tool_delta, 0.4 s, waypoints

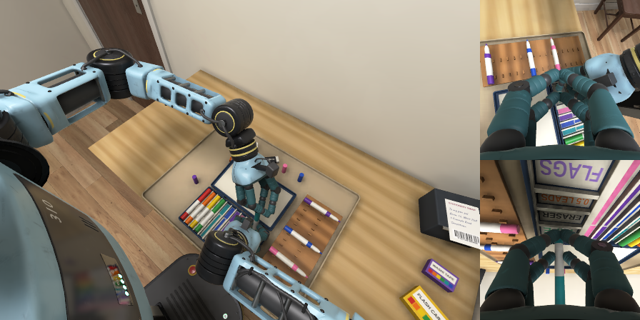R 10 603 177, 27 86 44, -85 0 52, 0, tips 19 -6 130, 19 7 130, -19 11 132, -19 -14 132. L 38 501 200, 29 77 -58, -79 -16 -60, 0, tips 19 5 131, 19 -7 131, -19 -7 131, -19 7 130. Base. Camera 1431, -3 83 56, 100 3 0

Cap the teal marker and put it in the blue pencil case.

R500499501500500500500t500502499i500497498m500493497r500508497 L509499488500500500501t500497498i500505498m500507498r500494499 B500500500
